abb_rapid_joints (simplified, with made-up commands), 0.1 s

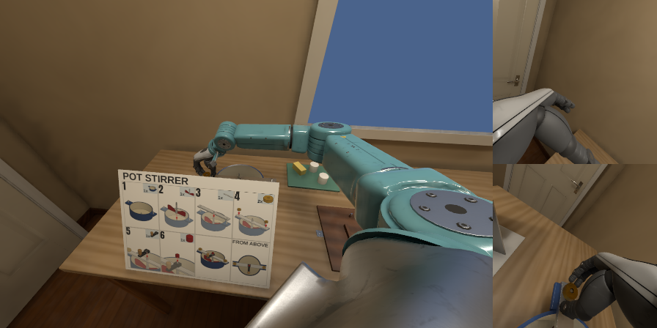R joints 76 48 -80 87 64 -50 23, 590 -250 91, 0 0 -100, 94 35 -1, 37, tips 14 21 124, 24 73 126, 7 73 126. L joints 80 37 -20 103 71 -83 80, 531 160 523, 18 -88 -45, -98 -18 -3, 96, tips 15 12 123, 21 -106 124, 4 -106 125. Torso joints 358. Base. Head -40 40. Camera 116 -55 554, 59 -49 -64, -64 -76 0
T_ROB_R: MoveAbsJ [75.7,48.3,-80.1,86.6,63.8,-50.0,23.0], v10, fine, tool0;
T_ROB_R: g_MoveTo 36.8;
T_ROB_R: Set_thumb [14.5,21.1,124.1];
T_ROB_R: Set_index [23.6,73.0,125.5];
T_ROB_R: Set_middle [6.6,72.9,125.6];
T_ROB_L: MoveAbsJ [79.9,37.0,-19.8,103.0,71.5,-82.7,80.1], v10, fine, tool0;
T_ROB_L: g_MoveTo 96.0;
T_ROB_L: Set_thumb [15.1,11.9,123.1];
T_ROB_L: Set_index [21.2,-105.6,124.3];
T_ROB_L: Set_middle [4.1,-106.2,125.3];
Set_torso [358.5];
Set_base [0.0,0.0,0.0];
Set_head [-40.1,40.1];

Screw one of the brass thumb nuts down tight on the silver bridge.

T_ROB_R: MoveAbsJ [75.4,47.1,-77.6,77.5,86.6,-48.7,-15.1], v400, fine, tool0;
T_ROB_R: Set_thumb [13.9,20.6,124.1];
T_ROB_R: Set_index [23.6,73.1,125.5];
T_ROB_R: Set_middle [6.6,73.0,125.6];
